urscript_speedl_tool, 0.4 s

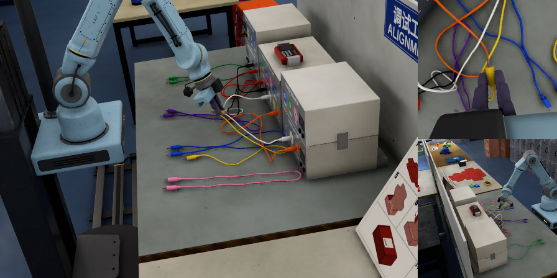R -57 800 1528, 36 92 -15, -37 0 -93, 11. Base. Camera 889, -6 51 86, 99 11 0

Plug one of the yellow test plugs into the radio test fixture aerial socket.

speedl(in_tool([0.088, -0.176, 0.089, 0.43, 0.01, -1.00]), a=5)
rq_move(255)
set_base([0.000, 0.000, 0.000])
